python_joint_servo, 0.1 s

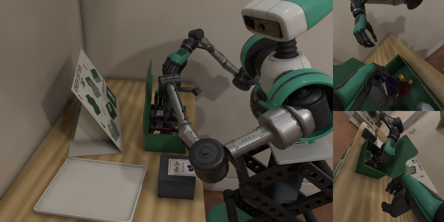R joints 7 46 34 126 86 -91 -46, 424 -333 143, 27 0 -96, 49 86 14, 30, tips 15 25 124, 21 69 125, 4 70 125, -12 70 122, -28 72 109. L joints 73 21 -65 104 71 -68 -20, 449 -111 82, 13 -5 -99, 1 100 -5, 47, tips 15 -16 124, 21 -78 125, 4 -78 126, -13 -78 121, -28 -73 109. Torso joints 177. Base. Camera 432 921 671, 1 -87 -49, -100 -4 4
right.servo_j([0.114, 0.797, 0.589, 2.200, 1.498, -1.592, -0.795])
right.gripper.move(0.030)
right.move_thumb(0.015, 0.025, 0.124)
right.move_index(0.021, 0.069, 0.125)
right.move_middle(0.004, 0.070, 0.125)
right.move_ring(-0.012, 0.070, 0.122)
right.move_little(-0.028, 0.072, 0.109)
left.servo_j([1.273, 0.358, -1.139, 1.811, 1.247, -1.188, -0.348])
left.gripper.move(0.047)
left.move_thumb(0.015, -0.016, 0.124)
left.move_index(0.021, -0.078, 0.125)
left.move_middle(0.004, -0.078, 0.126)
left.move_ring(-0.013, -0.078, 0.121)
left.move_little(-0.028, -0.073, 0.109)
torso.move(0.177)
base.move(0.000, 0.000, 0.000)

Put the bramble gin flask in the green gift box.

right.servo_j([0.113, 0.797, 0.590, 2.201, 1.498, -1.592, -0.795])
right.move_thumb(0.015, 0.024, 0.124)
left.servo_j([1.231, 0.369, -1.163, 1.803, 1.214, -1.147, -0.372])
left.gripper.move(0.032)
left.move_thumb(0.015, -0.036, 0.120)
left.move_index(0.021, -0.066, 0.123)
left.move_middle(0.004, -0.070, 0.123)
left.move_ring(-0.012, -0.076, 0.121)
